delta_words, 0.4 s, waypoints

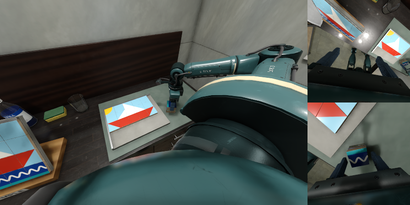R 106 438 415, 0 100 1, 10 -1 100, 72. L -391 125 142, 0 100 -1, 71 0 71, 110. Base. Head -45 46. Camera 500, 0 72 69, 100 0 0

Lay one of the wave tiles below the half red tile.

R down 1 close 27 B500500500
